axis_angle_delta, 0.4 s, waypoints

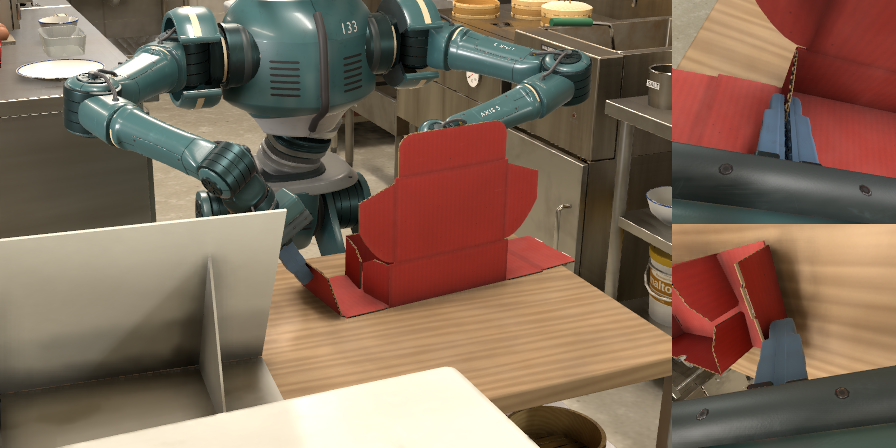R 543 -182 52, -6 53 -85, 10 -84 -53, 0. L 526 136 44, 80 9 -59, 12 -99 0, 2. Base. Camera 1891 -652 680, -87 34 -36, 36 93 0

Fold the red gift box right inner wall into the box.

right position: -0.2 1.6 -2.1; rotation: -0.99 -0.09 0.05 3.4; gripper: 0.0
left position: 0.1 0.2 -1.3; rotation: 0.28 0.92 0.27 1.2; gripper: 0.3
base: 0.0 0.0 0.0
